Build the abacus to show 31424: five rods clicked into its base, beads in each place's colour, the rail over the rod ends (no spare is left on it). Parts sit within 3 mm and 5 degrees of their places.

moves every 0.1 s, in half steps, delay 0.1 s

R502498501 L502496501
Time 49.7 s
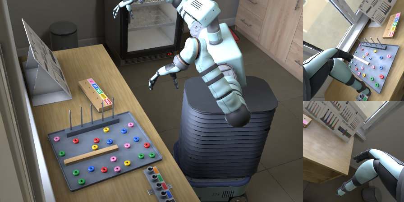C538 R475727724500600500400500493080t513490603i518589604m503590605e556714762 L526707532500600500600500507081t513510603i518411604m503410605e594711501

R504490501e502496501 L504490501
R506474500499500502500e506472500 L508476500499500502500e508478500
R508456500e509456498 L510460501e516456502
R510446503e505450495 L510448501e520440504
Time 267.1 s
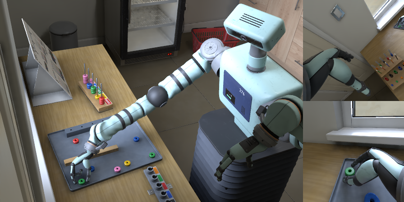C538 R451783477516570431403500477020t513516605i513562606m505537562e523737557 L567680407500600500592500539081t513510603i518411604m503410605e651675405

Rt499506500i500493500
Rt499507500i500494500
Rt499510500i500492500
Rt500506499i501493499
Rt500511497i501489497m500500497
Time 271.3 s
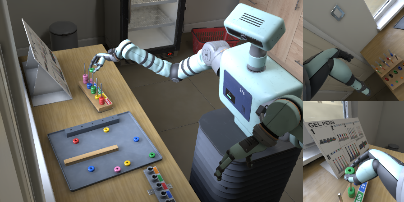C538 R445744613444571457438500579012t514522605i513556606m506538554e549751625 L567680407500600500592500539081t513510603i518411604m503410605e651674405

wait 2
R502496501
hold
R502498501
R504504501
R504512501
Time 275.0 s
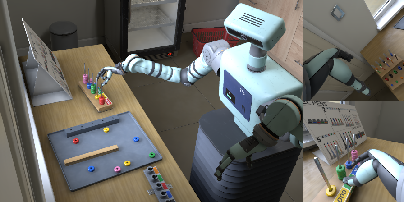C538 R453765617444571457438500579025t513513605i513567606m505536568e563757627 L567680407500600500592500539081t513510603i518411604m503410605e651674405

Rt500483498i504515498m499546525
Rt500491498m500536508
Rm500517500
hold
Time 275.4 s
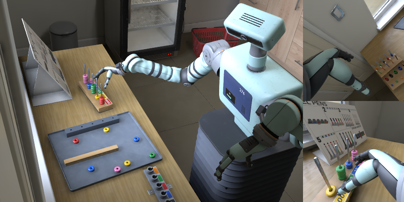C538 R453765617444571457438500579080t512491604i517587605m503582606e563757627 L567680407500600500592500539081t513510603i518411604m503410605e651674405

R504498499t500502501i500498501m500497500
R518496487501502498500t500508501i500492500m500489500
R535494471501502496500t500512501i500489500m500488500
R550492448504502495500t500511501i500490500m500488500
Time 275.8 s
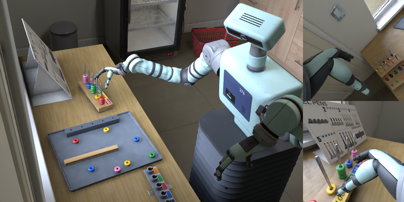C538 R455765616444571457439500579079t512492604i518584606m503584605e564758626 L567680407500600500592500539081t513510603i518411604m503410605e651674406

R560492430504504493500t500509500i500490500m500488500
R557494416505506491500t500505499i500488500m500488500e513532448
R545498407505506491500t500503498i500490500m500495500e499530437
R530500401505506491500t500507499i500496500m500495500e486528425
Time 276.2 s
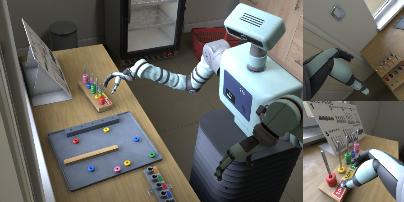C538 R465764604446574460441500581054t513504606i518572606m503571605e569764618 L567680407500600500592500539081t513510603i518411604m503410605e651674406

R519500397505506491500t500502500m500499500e477522414
R507502396505504491500t500504500i500496499m500496499e467516410
R497502395505504491500i500498500m500499500e462508414
R492504396505504491500t500505500i500499500e453498431
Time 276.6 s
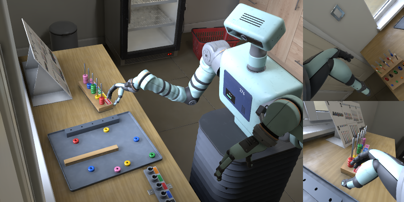C538 R471765579450580467445501584043t513509605i518565605m503565605e565769600 L567680407500600500592500539081t513510603i518411604m503410605e651674406

R489504399505504491500t500505500e449488444
R487504399504504493500t500505500i500497500m500498500e443482453
R485504400504504493500t500502500i500501500m500499500e445478445
R482506401504506493500t500501500i500501500e454478427
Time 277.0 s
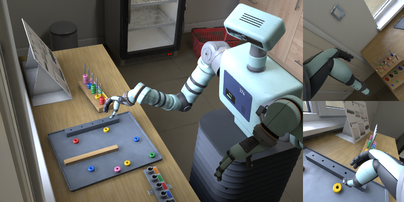C538 R468767556454584472449501586037t513514605i518563605m503564605e554767587 L567680407500600500592500539081t513510603i518411604m503410605e651674405

R482504401504506493500m500501500e461474416
R480504401504504493500e464468415
R480504401502504492500e466460415
R480504403502504492500e465452419
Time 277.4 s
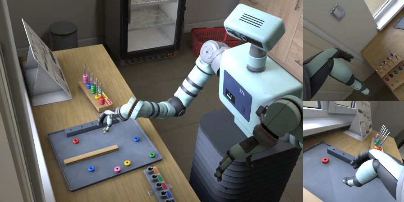C538 R464769534457587477453500588036t513515605i518564605m503564605e545761569 L567680407500600500592500539081t513510603i518411604m503410605e651675405

R480504411502504492500
R484502433502502494500
R489500457
R495498480500500500500
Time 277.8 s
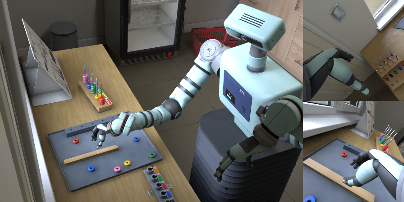C538 R460770515462590481455500590036t513515605i518564605m503564605e538751553 L567680407500600500592500539081t513510603i518411604m503410605e651674405

hold
R501496502498500499500
hold
R499500502
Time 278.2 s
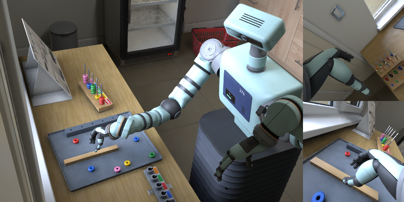C538 R459770512462591482456499590036t513515605i518564605m503564605e537749551 L567680407500600500592500539081t513510603i518411604m503410605e651674405

R494516500
R488532497
R488536497
R492532500
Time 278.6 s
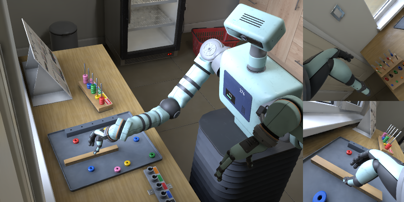C538 R458774511462591481456500590036t513515605i518564605m503564605e536748551 L567680407500600500592500539081t513510603i518411604m503410605e651674405

R498528501
R499522502
R501510502
hold
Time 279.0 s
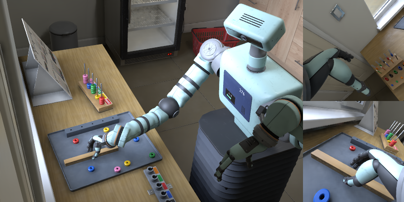C538 R456781511462591481456500590036t513515605i518564605m503564605e536747551 L567680407500600500592500539081t513510603i518411604m503410605e651674405

R501498502
hold
Rt500503500i500497500m500497500
Rt500505500i500495500m500495500
Rt500505500i500495500
Rt500505500i500495500m500495500
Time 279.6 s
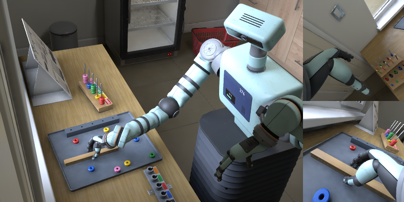C538 R456782511462591481456500590032t513517605i518561605m503562605e536748552 L567680407500600500592500539081t513510603i518411604m503410605e651674405

Rt500504500i500495500m500495500
Rt500504500i500495500m500495500
Rt500505500i500494500m500495500
Rt500499500i500494500m500495500
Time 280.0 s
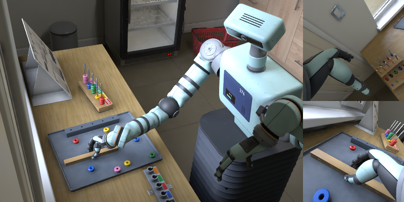C538 R456782511462591481456500590022t513522605i518555605m504558605e536748552 L567680407500600500592500539081t513510603i518411604m503410605e651674405

Rt500499500i500499500m500494500
Rm500494499
Rm500494499
Rt500505499i500496499m500499499
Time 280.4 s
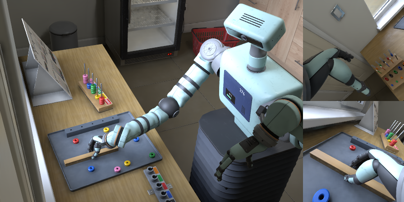C538 R456782511462591481456500590020t513520605i518554606m504553606e536748552 L567680407500600500592500539081t513510603i518411604m503410605e651674405

Rt501510498i500492498m500498499
Rt501515496i500490497m500496498
R501494502t501516496i499490497m500495498
R501476502t501513496i499491497
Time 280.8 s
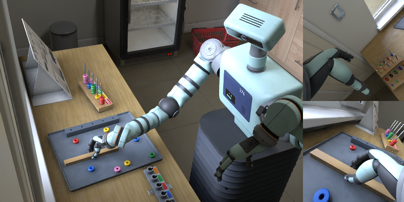C538 R456782511462591481456500590018t513522605i518552606m504553605e536748552 L567680407500600500592500539081t513510603i518411604m503410605e651674405

R501454504t501510498i499493498m500496499e492494500
R499444510500496500500
R494442521500492500500t501511498i500492498
R487446546500480500500t501513496i500491497
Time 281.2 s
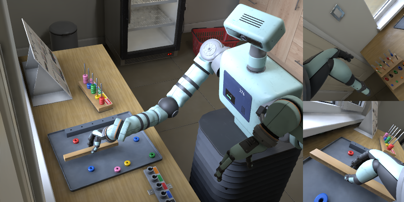C538 R456773512462590480454500589018t513522605i517552606m503553605e535747552 L567680407500600500592500539081t513510603i518411604m503410605e651675405

R479450567500468500500t501515496m500496498
R476454576500464500500i499490497m500495498e474514590
R475456580500462500500t502515496e470504598
R475458580500462500500e476496593
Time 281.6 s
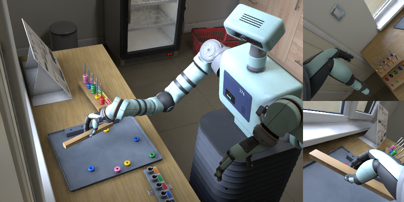C538 R451762526468591472434500575017t512522605i518552606m503552605e532751566 L567680407500600500592500539081t513510603i518411604m503410605e651675405

R476456578500462500500e479490588
R476456578500462500500e480484586
R476458578500464500500e482478584
R479458581500464500500
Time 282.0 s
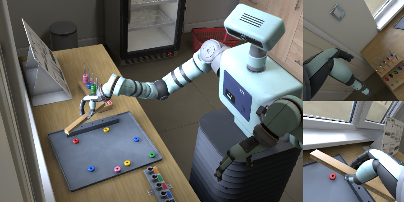C538 R446753542477591464415500553017t513522605i517552606m503552605e528749586 L567680407500600500592500539081t513510603i518411604m503410605e651675405

R481458582498462499500
R485458581498462499500
R487458582500462500500
R491460583500462500500
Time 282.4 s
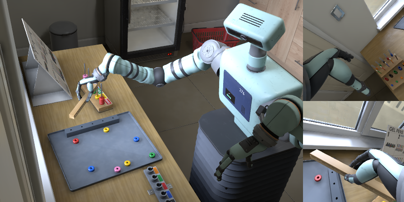C538 R442745559489591459404500527017t513522605i517552606m503552605e526744603 L567680407500600500592500539081t513510603i518411604m503410605e651675405

R492464585500464500500
R495470584500464500500
R499476585500462500500
R503482584500462500500
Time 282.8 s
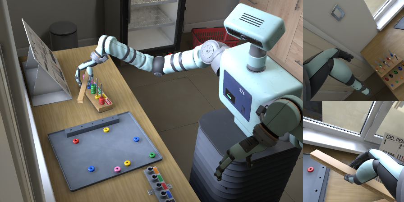C538 R441738577500591458400500499017t513522605i517552606m503552605e525736615 L567680407500600500592500539081t513510603i518411604m503410605e651675405

R505490585500462500500
R507500585500462500500
R507508585500464500500e489472509
R509512584500464500500
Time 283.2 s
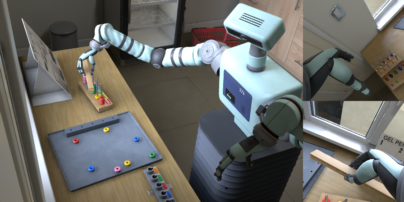C538 R442737596512590459405500470017t513522605i517552606m503552605e525729622 L567680407500600500592500539081t513510603i518411604m503410605e651675405

R511514578502464501500
R512512560502472501500
R509506540502482501500
R505502520
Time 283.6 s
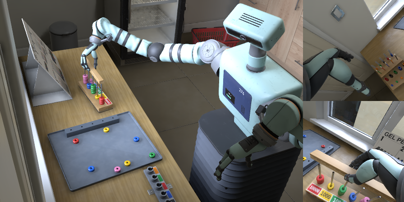C538 R444741610521590462413499450017t513522605i517552606m503552605e522722624 L567680407500600500592500539081t513510603i518411604m503410605e651675405

R503498505
Rt501513497i500491497m500497499
Rt500510497i500492497
hold
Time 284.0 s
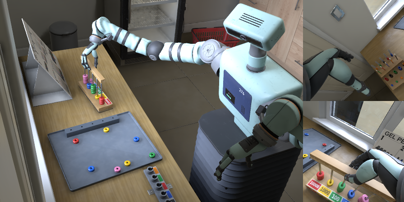C538 R445741613522591464415499447017t513522605i517552606m503552605e521720624 L567680407500600500592500539081t513510603i518411604m503410605e651675405

R502504499499500498500
R503510497497500497500i500493498
hold
R504500501498500499500
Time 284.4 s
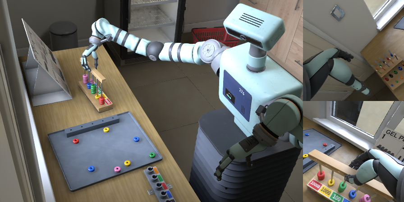C538 R445743612523590463415500447018t512522604i518551605m503552605e521720623 L567680407500600500592500539081t513510603i518411604m503410605e651675405

R504496501
hold
Rt502511498
hold
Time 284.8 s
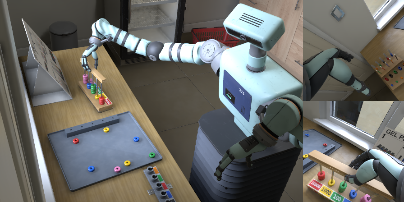C538 R445743613524589462415500447018t512522604i518551606m503552605e521720623 L567680407500600500592500539081t513510603i518411604m503410605e651675405

R502496499502502501500
R502496499502504501500
R502496499501506502500
R502496499501506502500
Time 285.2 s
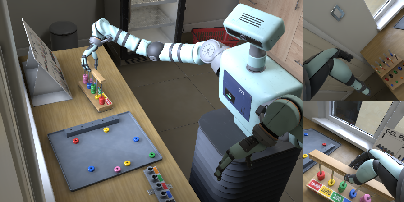C538 R445743612522590462414500449018t512522605i518551606m503552605e522721623 L567680407500600500592500539081t513510603i518411604m503410605e651675405

hold
hold
hold
R502498501
R504502501500498500500
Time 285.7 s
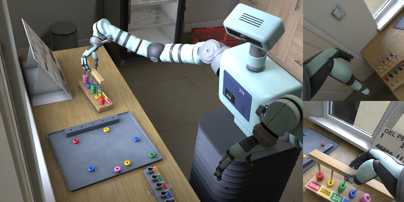C538 R445743612521590462413500451018t512522605i518551606m503552605e523722624 L567680407500600500592500539081t513510603i518411604m503410605e651675405

R504504499
R502504499
R502504501
R502504501
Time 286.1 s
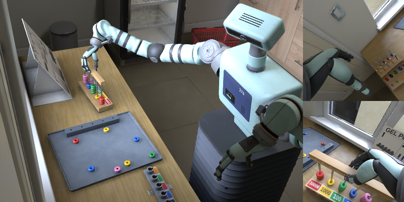C538 R445745612521590463413500450018t512522605i518551606m503552605e523722624 L567680407500600500592500539081t513510603i518411604m503410605e651675405

R502504501
R504504499
R504506499
R502506501
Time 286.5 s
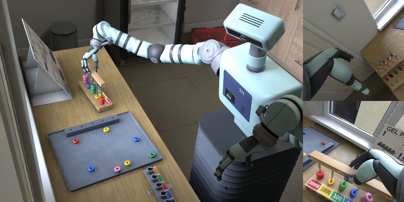C538 R445747612521590463413500450018t512522605i518552606m503553605e523723624 L567680407500600500592500539081t513510603i518411604m503410605e651675405

R502504501
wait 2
Rt501506499i499496499m500499500
Rt500499500i500499500m500499500
Ri500501500m500501500
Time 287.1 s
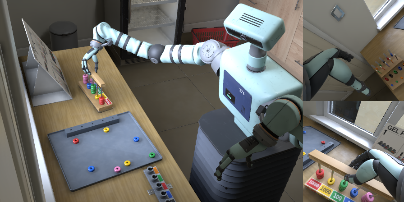C538 R445748612521590463413500450018t512522605i518552606m503553606e523724623 L567680407500600500592500539081t513510603i518411604m503410605e651675405

Rt500498500i500502500m500502500
Rt500498500i500502500m500503500
Rt500497500i500503500m500503500
Rt500493500i500510500m500509500
Rt500489500i500515500m500513500
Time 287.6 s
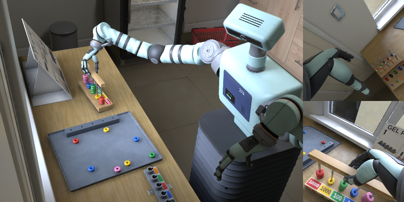C538 R445748612521590463413500450024t512519605i518554606m503556606e523724623 L567680407500600500592500539081t513510603i518411604m503410605e651675405

Rt500485499i500518499m500517499
Ri500514499m500514499
Rt501494500
hold
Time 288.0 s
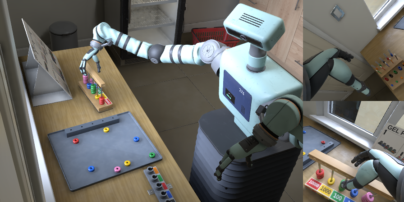C538 R445748612521590463413500450057t512504604i518574605m503574605e523724623 L567680407500600500592500539081t513510603i518411604m503410605e651675405

hold
hold
R502486501
R502468501
R509454505
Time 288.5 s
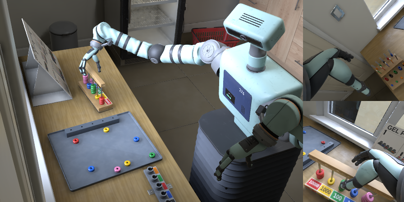C538 R445747612521590463413500450060t513503605i518576605m503576605e523723624 L567680407500600500592500539081t513510603i518411604m503410605e651675405

R520448510
R540454522
R564468539
R578476549
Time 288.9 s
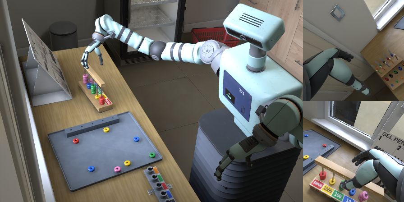C538 R449738615521590463413500450060t513503605i518576605m503576605e526722628 L567680407500600500592500539081t513510603i518411604m503410605e651675405

R579480550e559516548
R570484541
R550488529
R529492516
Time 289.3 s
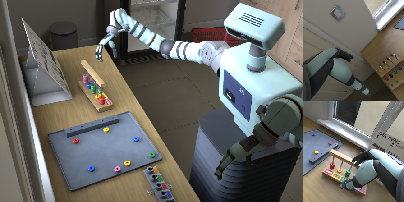C538 R465734625520591463413499450060t513503605i518576605m503576605e539725639 L567680407500600500592500539081t513510603i518411604m503410605e651674405

hold
R504498501
hold
R504496501
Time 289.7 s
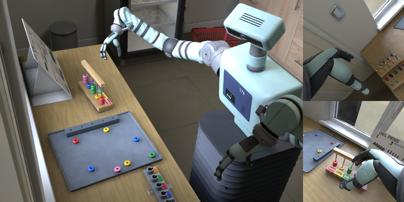C538 R468733627521590463413500450060t513503605i518576605m503576605e541725642 L567680407500600500592500539081t513510603i518411604m503410605e651674405

hold
hold
hold
hold
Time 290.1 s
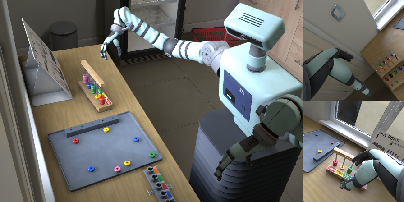C538 R468733627521590463413500450060t513503605i518576605m503576605e542725642 L567680407500600500592500539081t513510603i518411604m503410605e651674405

hold
hold
hold
hold
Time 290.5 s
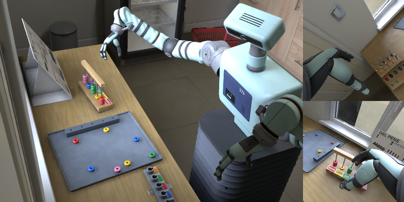C538 R468733627521590463413500450060t513503605i518576605m503576605e542725642 L567680407500600500592500539081t513510603i518411604m503410605e651674405

hold
hold
hold
hold
